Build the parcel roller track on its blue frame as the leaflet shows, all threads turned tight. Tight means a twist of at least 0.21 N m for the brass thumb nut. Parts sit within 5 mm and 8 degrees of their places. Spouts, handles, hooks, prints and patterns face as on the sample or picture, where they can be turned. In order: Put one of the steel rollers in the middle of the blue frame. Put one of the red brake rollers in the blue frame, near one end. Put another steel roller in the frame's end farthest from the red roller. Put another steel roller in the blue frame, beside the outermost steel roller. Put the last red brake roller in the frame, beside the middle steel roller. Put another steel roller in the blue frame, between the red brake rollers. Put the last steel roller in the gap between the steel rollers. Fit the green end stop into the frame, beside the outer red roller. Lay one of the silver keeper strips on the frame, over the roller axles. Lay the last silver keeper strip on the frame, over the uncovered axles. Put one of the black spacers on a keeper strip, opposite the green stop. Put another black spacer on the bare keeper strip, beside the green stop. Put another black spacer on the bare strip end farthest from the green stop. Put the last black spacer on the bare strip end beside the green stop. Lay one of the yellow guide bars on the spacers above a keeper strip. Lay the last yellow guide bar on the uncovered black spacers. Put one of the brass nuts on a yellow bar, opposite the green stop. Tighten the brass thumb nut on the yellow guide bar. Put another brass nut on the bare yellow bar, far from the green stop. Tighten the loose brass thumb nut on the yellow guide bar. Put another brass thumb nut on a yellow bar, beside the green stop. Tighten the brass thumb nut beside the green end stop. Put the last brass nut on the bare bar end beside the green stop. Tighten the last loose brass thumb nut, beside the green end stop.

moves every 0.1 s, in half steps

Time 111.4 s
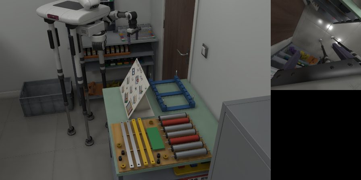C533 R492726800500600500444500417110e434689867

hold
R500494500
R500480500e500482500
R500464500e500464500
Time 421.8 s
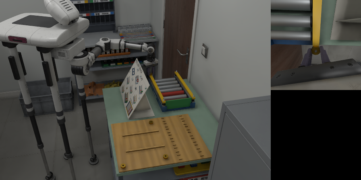C533 R527769727500600500408500460027e437701733

R500500496500542500500
R500500496500536500500
R500500496500534500500
R500500496500534500500
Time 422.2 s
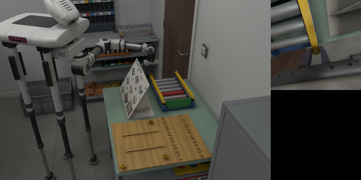C533 R528769727500600501401500485027e437702733

R500500496500528500500e502494499
R500500496500518500500
R500500496498514501500
R500500500500496500500
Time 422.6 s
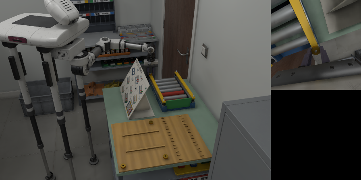C533 R528769727500600501400500496027e437701733

hold
hold
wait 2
R500500500500498500515
hold
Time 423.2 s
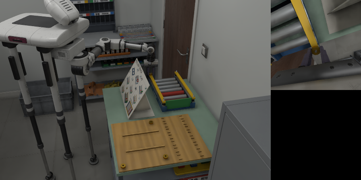C533 R528769727500600501400500493027e437701733

hold
hold
hold
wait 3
R499486498
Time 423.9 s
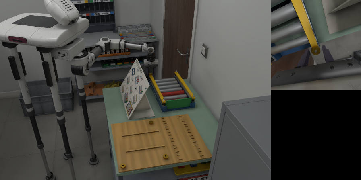C533 R528769727500600501400500492042e437701733

R500470496
R503450480500496500500
R508438461500490500500
R514438433500486500500e520464487
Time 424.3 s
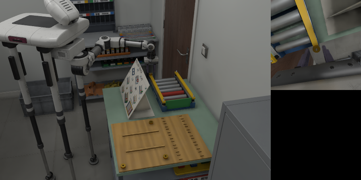C533 R528760723500600501401500489042e438697732

R518450412500484500500e531464481
R519464398498482501500e536472478
R521476393498482501500e541480475
R522484390500482500500e546488472
